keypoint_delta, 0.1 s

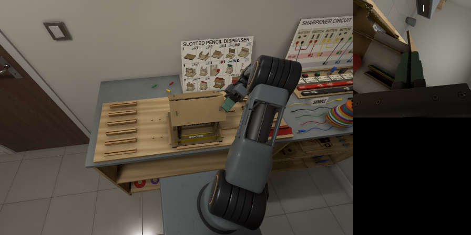R 213 555 443, -63 41 -67, 7 -82 -57, 3. Base. Head -8 55. Camera 753, 0 82 57, 100 0 0

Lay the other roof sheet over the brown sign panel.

R500501500499512509501488492 B500500500 E500500
